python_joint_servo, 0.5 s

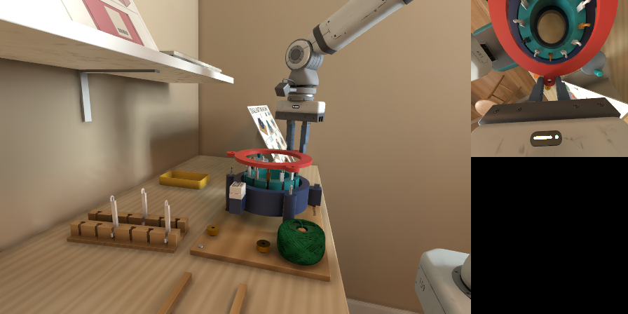R joints 23 6 114 0 59 83, 447 -165 944, 0 0 -100, 96 -27 0, 23. Torso joints 359. Base. Camera 362 482 1060, 36 -91 -22, -93 -37 3
arm.servo_j([0.404, 0.113, 1.990, 0.000, 1.037, 1.441])
arm.gripper.move(0.023)
torso.move(0.359)
base.move(0.000, 0.000, 0.000)

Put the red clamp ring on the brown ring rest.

arm.servo_j([0.286, 0.061, 2.003, 0.002, 1.076, 1.557])
arm.gripper.move(0.000)
